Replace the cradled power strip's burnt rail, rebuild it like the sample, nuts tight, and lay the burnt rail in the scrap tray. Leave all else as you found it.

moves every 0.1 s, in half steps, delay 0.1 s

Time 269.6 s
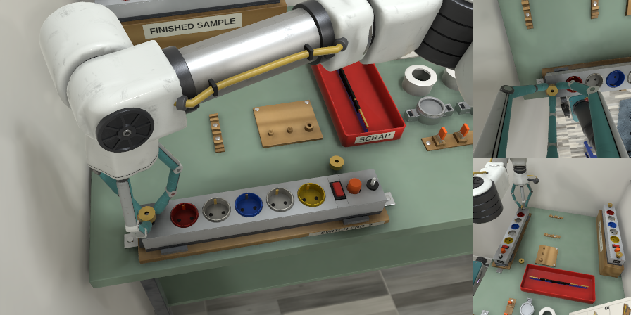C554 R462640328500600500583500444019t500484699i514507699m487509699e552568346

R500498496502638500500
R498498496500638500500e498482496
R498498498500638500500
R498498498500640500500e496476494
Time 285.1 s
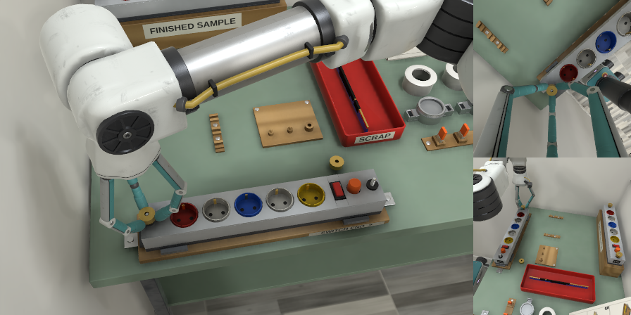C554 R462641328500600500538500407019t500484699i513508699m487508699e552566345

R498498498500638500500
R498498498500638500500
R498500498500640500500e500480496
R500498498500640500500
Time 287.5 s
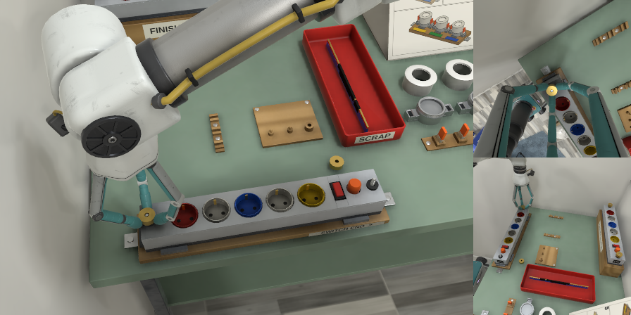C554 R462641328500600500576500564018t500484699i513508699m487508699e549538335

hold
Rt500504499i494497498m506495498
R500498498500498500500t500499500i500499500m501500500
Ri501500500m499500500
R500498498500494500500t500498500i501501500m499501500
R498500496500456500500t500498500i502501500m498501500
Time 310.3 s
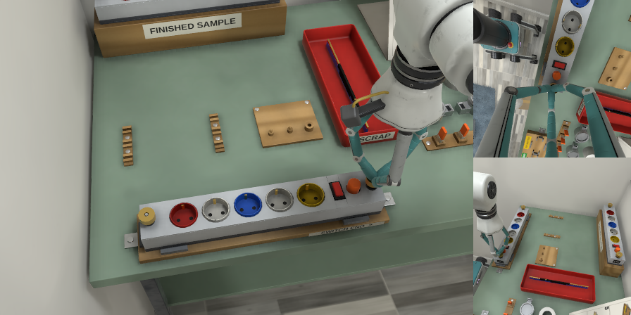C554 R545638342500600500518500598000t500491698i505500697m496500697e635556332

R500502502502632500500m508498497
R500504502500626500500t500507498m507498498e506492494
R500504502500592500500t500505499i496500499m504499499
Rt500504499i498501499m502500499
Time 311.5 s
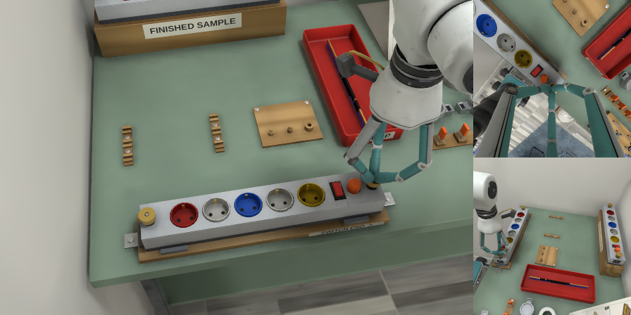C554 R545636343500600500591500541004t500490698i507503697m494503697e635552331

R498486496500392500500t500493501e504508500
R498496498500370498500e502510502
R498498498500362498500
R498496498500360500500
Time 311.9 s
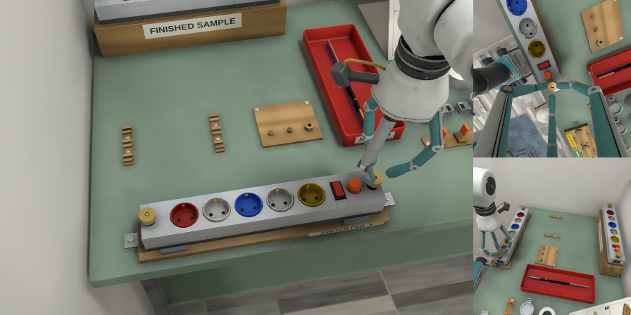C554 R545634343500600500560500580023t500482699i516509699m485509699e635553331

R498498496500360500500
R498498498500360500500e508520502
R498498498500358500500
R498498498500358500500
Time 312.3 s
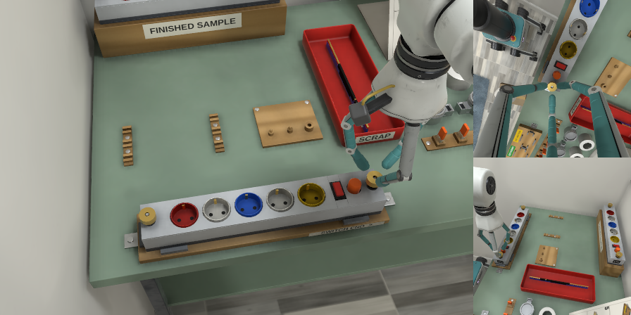C554 R545634343500600500483500599024t500482699i516509699m485509699e636556332

R500498496500358498500e504516504
R500500498500360498500
R498498498500360500500
R498498498500358500500e506514500
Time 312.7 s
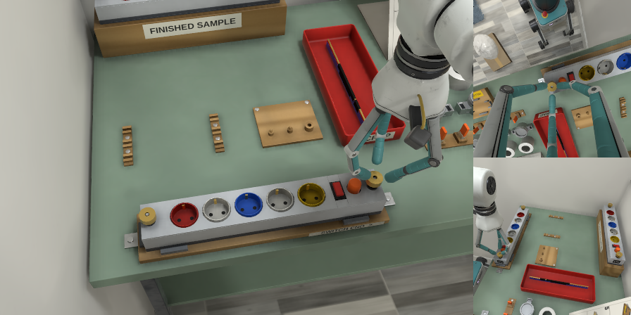C554 R545634343500600500416500554024t500482699i516509699m485509699e636559333

R498498498500358500500
R498498496500358500500
R498498496500360500500
R500498498500360500500e506516500
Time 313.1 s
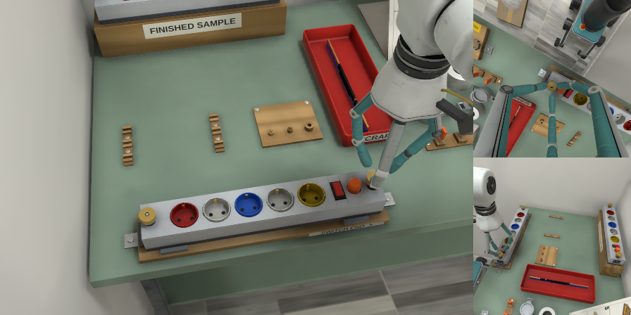C554 R545634343500600500403500474024t500482699i516509699m485509699e636561333

R500498498502360500500
R500498498502358500500
R498498498500358500500e506512500
R498498496500358498500
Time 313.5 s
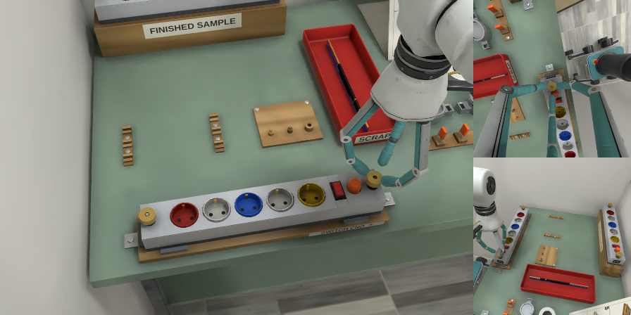C554 R545634343500600500463500407024t500482699i516509699m485509699e636564334

R498498496500358500500
R498498496500358500500
R500498498500360500500e504518500
R498498498500360500500
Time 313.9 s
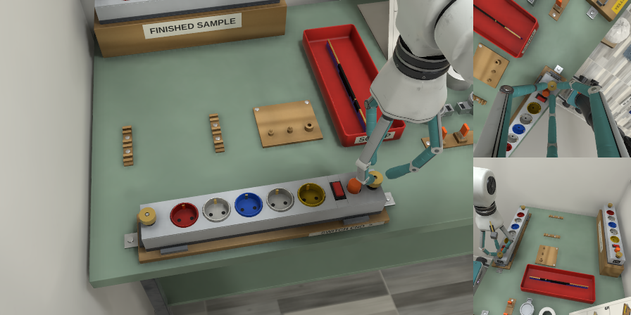C554 R545634343500600500544500410024t500482699i516509699m485509699e636567335

R498498498502360500500e504508498
R498498498502358500500
R500498498500384500500
R500498498500428500500
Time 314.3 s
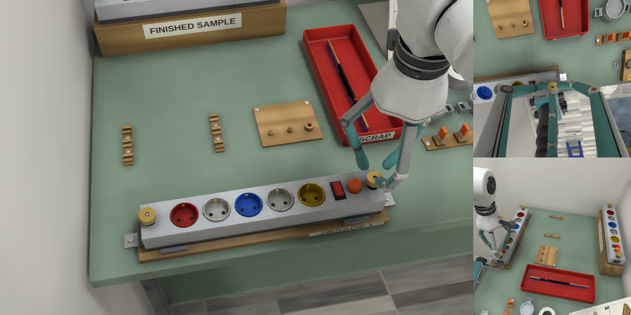C554 R545634343500600500592500462024t500482699i516509699m485509699e636568335

R498498498500468500500
hold
hold
hold
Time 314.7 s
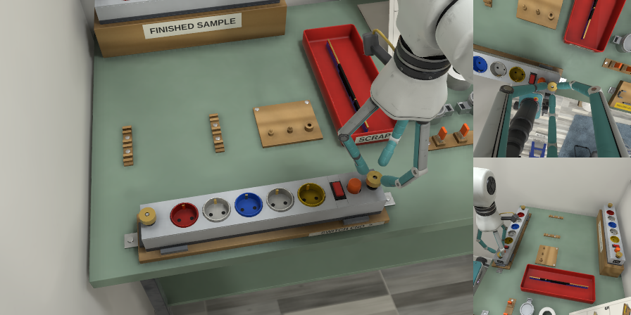C554 R545634343500600500600500492024t500482699i516509699m485509699e636569335

Rt500503500i498499500m502499500
Rt500505500i496498500m503498500
Rt500505500m503498500
Rt500505500i496498500m503498500
Ri497498500m503498500
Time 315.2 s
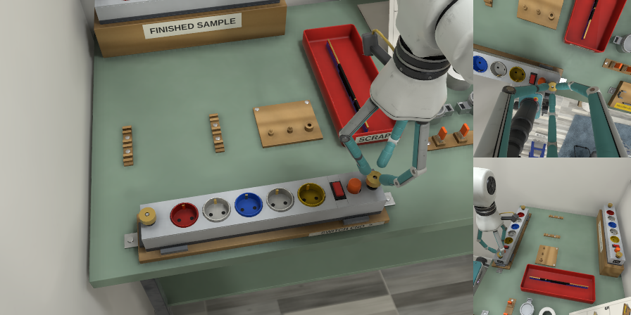C554 R545634343500600500600500492015t500487699i512507699m488507699e636569335

Rt500509497i488493496m512493496
Rt500501500i499499500m501499500
Rt500506498i493496497m507496497
Rt500496502i504502502m497502502
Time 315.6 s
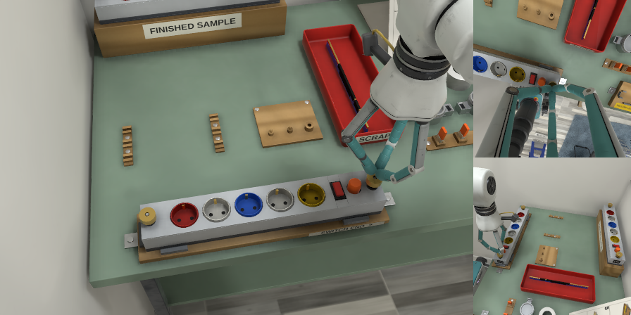C554 R545634343500600500600500492003t500492698i506504698m493504698e636569335

R500504498t500497501
R500512496
hold
hold
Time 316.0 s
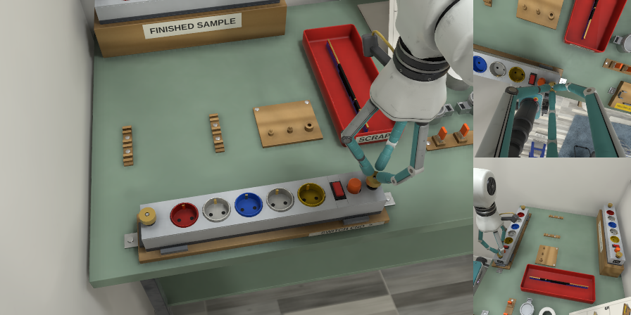C554 R545635343500600500600500492007t500490699i509505699m492505699e636569335

R498500498m499500500
hold
hold
R500506498
R500512498500508500500
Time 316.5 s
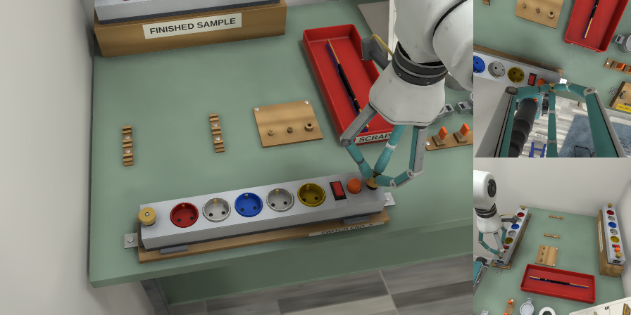C554 R545636343500600500600500492008t500490699i509505699m491505699e636570335

R500510498500546500500
R498508498500588500500e508496496
R498508498500622500500
R498506498500636500500i500502501
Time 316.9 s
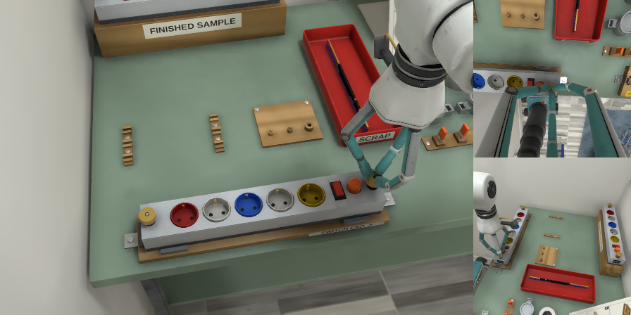C554 R545637343500600500593500463008t500490699i509504699m491506699e636570335

R498506498500640500500
R498506498500642500500m500499501e508494496
R498506496500642500500
R500506496500642500500i500503501
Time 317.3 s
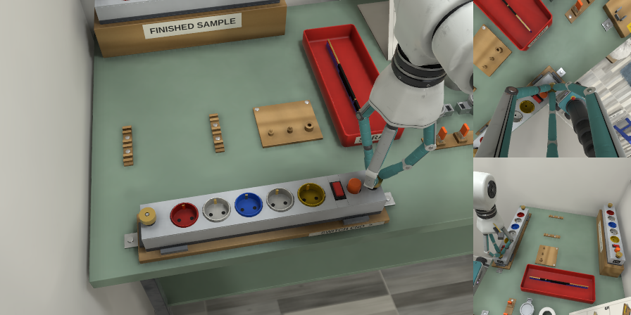C554 R545637343500600500537500407008t500490699i509504699m491506699e636568335

R500506496500642500500m499499501e504496496
R500508498500642500500i500504502m499499502
R500508496500642500500e504494496
R500508496500642500500m499499502e504494496
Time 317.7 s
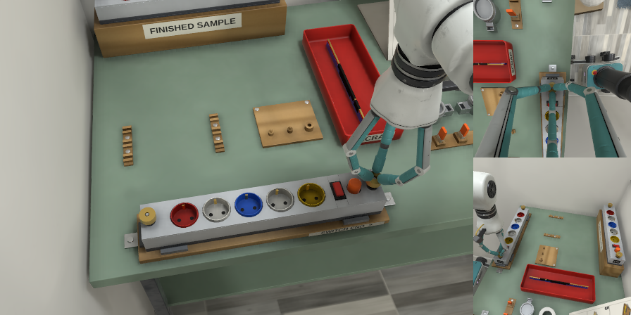C554 R545637343500600501447501415008t500490699i509504699m492505699e636566334

R500508496498642500500m498499501e504494496
R500508496498642500500i500505501e502494496
R500508498498642500500e502496496
R498508498500642500500e504492496
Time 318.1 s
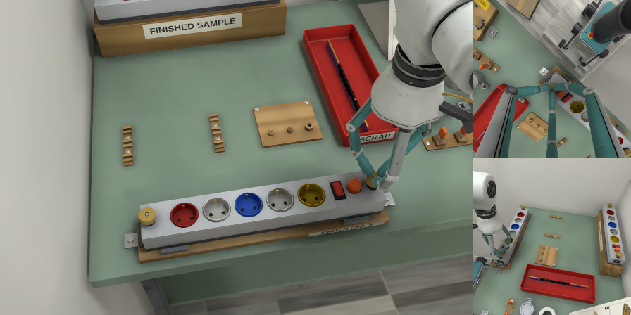C554 R545637343500600500404500471008t500490699i509504699m491505699e636565334

R498508496500642500500i500506501e504492496
R500508496500642500500e504496496
R500508496498642500500m498500501e502496496
R500508496498644500500e504496496
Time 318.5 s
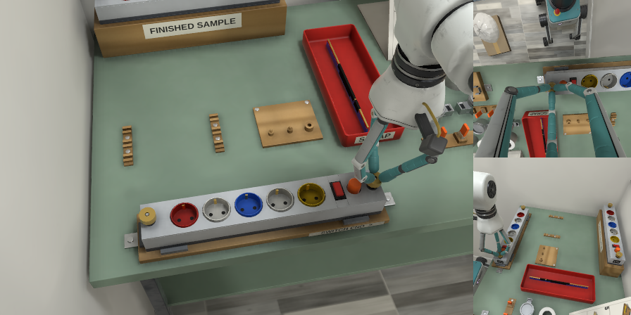C554 R545637343500600501419500559008t500489699i508506699m491505699e636562334

R500508496500644500500e502494496
R500508496500642500500i502504502m498500502e504496496
R498508496500642500500i502503502m498501502e506492496
R498508496498642500500i503503502
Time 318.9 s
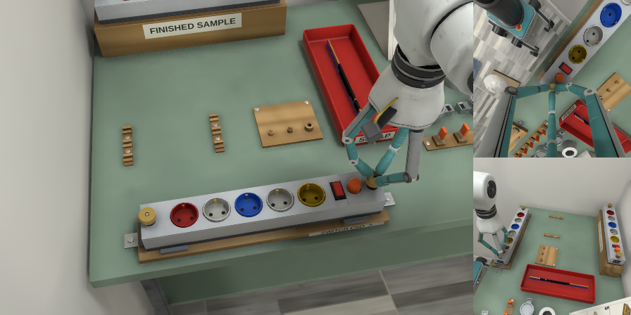C554 R545637343500600501489499599008t500489699i508507699m491505699e636560333

R498508496498642500500i503502502
R500508496500642500500
R500508498500642500500i504502501m498500501
R500508496500634500500
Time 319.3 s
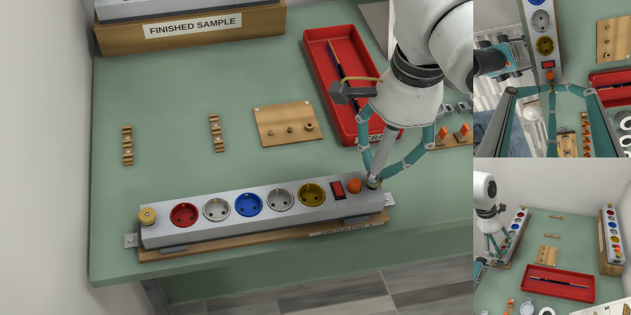C554 R545637343500600500557499582008t500490699i508506700m491506700e635559333

R500508496500596502500e504492494
R498508496500554500500m497499501
Ri504501501
Ri504501502
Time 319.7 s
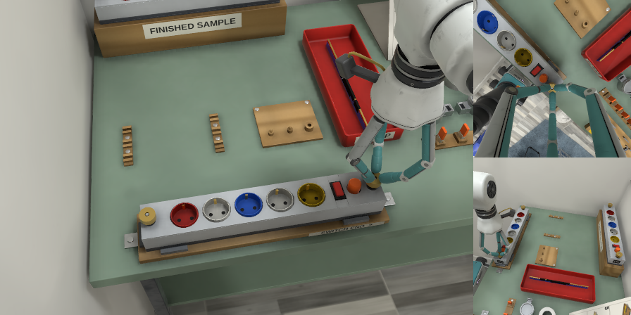C554 R545637343500600501590500543008t500490699i508506699m491506699e635557332

Ri505501502
Rt500499501
R500504498i505500502m497498502
R498496496
R498494496498474500500i505500502
R498494496500430500500t500499500i503500501
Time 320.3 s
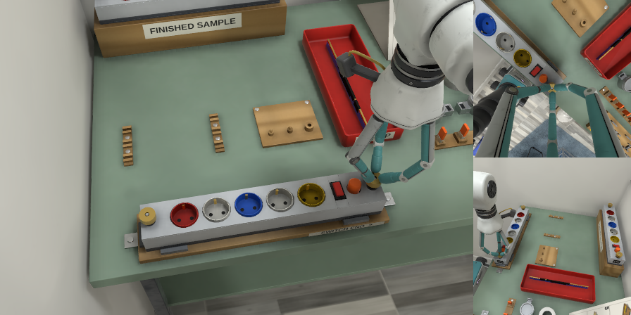C554 R545637343500600500591499541009t500489700i510506700m491506700e635556332

R498494496500390500500i498499499
R500496498500370500500t500500499i496499498m500500499e506512500
R500498498500362500500m502501499
R498498498500360500500t500501500m502501499
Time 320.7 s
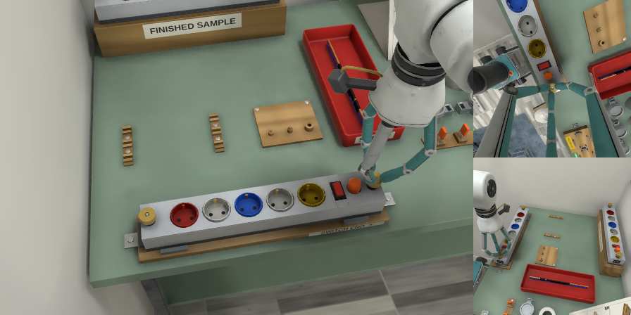C554 R545637343500600500550500586010t500489699i510505700m489504700e636558333

R498498496500360500500
R498498498500360500500e508514500
R498498498500358500500
R500498498500358498500
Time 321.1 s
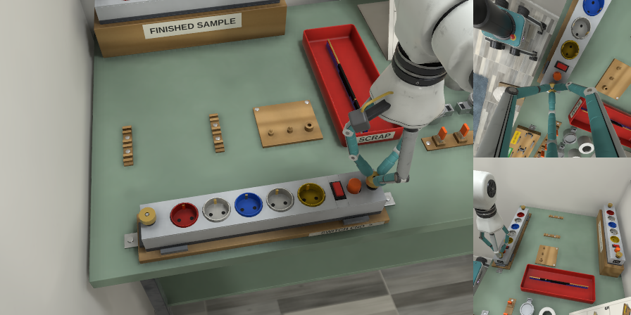C554 R545636343500600500481500598009t500490700i509505699m490505700e636560333

R500498498500358498500
R498498498500358498500e504514502
R498498498500358500500
R498498496500360500500
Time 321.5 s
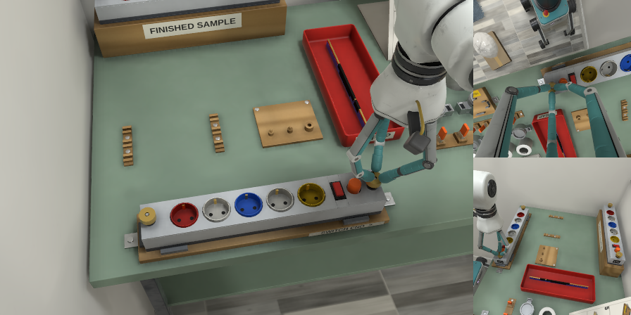C554 R545636343500600500414500552009t500490700i509505699m490505700e636563334

R500498498500360500500e506512498
R500498498500360500500
R498498498500358500500
R498500496500358500500
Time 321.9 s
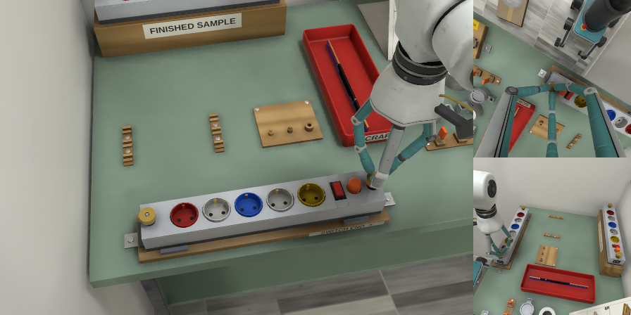C554 R545636343500600500404500472009t500490700i509505699m490505700e636564334

R498500498500358500500e502512500
R498498498502358500500
R498496496502358500500
R498498496502360500500
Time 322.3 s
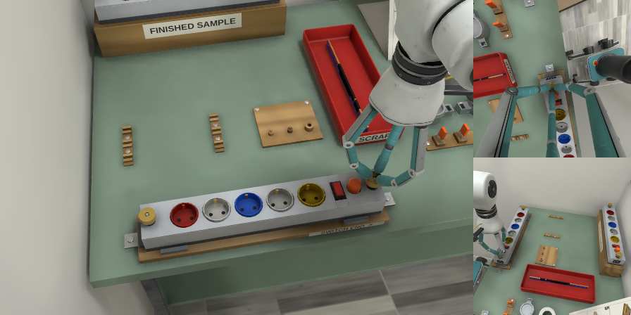C554 R545637343500600500456500410009t500490700i509505699m490505700e636567334

R500498498500360498500e506510500
R500498498500358498500
R498498498500358500500
R498498496500358500500
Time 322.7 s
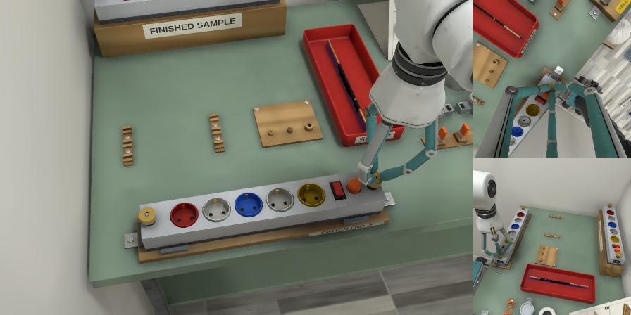C554 R545636343500600500546500411009t500490700i509505699m490505700e636569335

R498498498500360500500e504514500
R500498498500360500500
R498496498500384500500
R498498498500426500500
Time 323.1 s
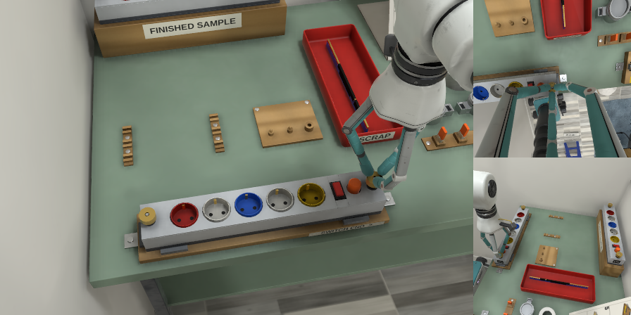C554 R545636343500600500596500473009t500490700i509505699m490505700e636571335

hold
hold
hold
hold
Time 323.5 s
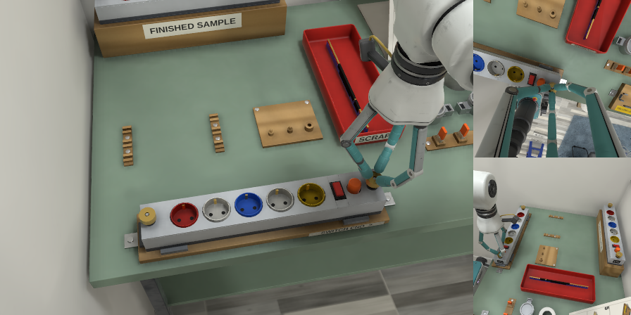C554 R545637343500600500600500495009t500490700i509505699m490505700e636572336

R500504498
R500510498500508500500
R500510498500546500500e506502496
R498508498502590500500e506496496
R498508498500624500500e508490494
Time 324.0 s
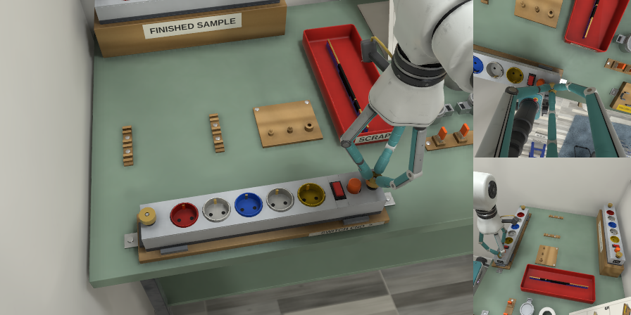C554 R545637343500600500599500488008t500490700i509504699m491505699e636572335

R498508498500638500500i500501501
R500508498500642500500
R500508498500642500500
R498508498500642500500e506496496
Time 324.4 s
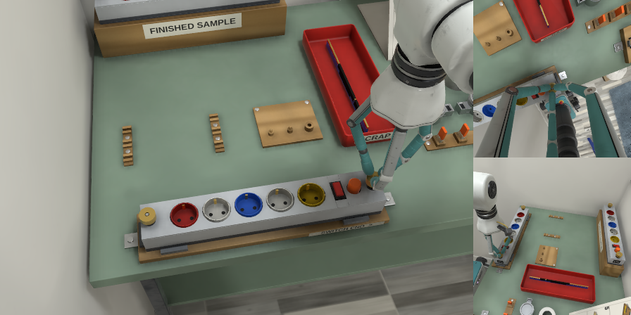C554 R545637343500600500565500424008t500490700i509505699m491506699e636570335

R498508498500644500500i500502501e506494496
R498508496500644500500e506492496
R498508496500644500500e506494496
R498508498500642500500e506494496
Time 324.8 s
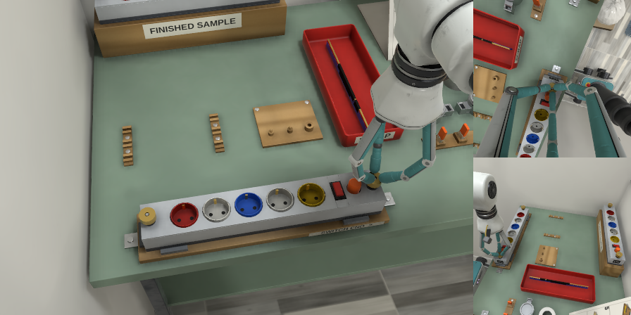C554 R545637343500600500487500401008t500490700i510505699m491506699e636568335

R498508498500642500500i499502502
R498506498500644500500i499503502m498499502
R498506498500644500500
R498508498500644500500i499503502e506494496
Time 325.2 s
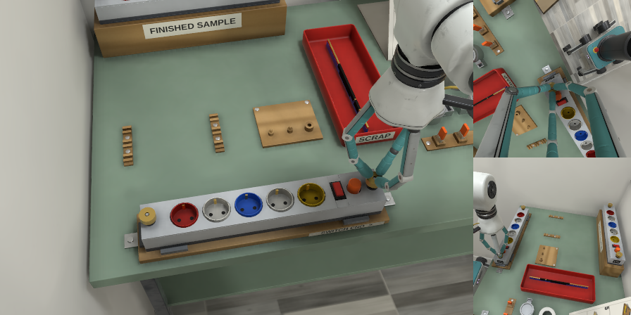C554 R545637343500600500413500451008t500490700i510504699m492505699e636566334

R500508498500642500500i498504501e504494496
R500508498500642500500e508490494
R500508498500644500500m497500501
R500508498500644500500i498505501
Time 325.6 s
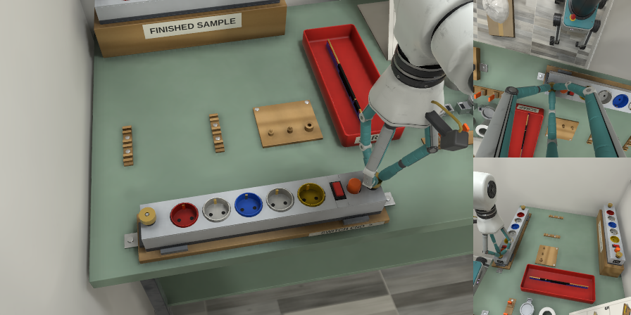C554 R545637343500600500402500521008t500489700i510504700m492505700e636565334

R500508496500644500500
R500508498500642500500e506494496
R500508498498642500500e504494496
R500508498498644500500i501503501e502492496
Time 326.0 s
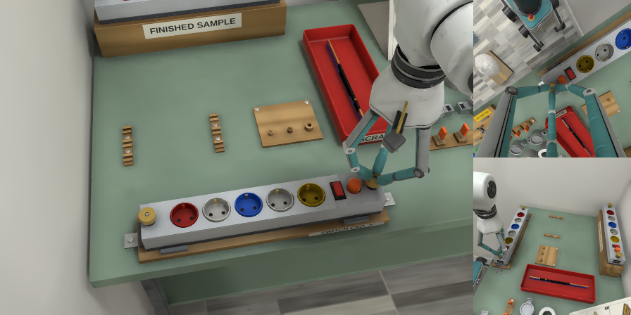C554 R545637343500600501459499591008t500489700i507506700m491505700e636562334

R500508496500644500500m497501501e506494496
R500508496500644500500i502502501e504490494
R500508496500642500500t500500499m497501501
R500508496500644500500i503502501
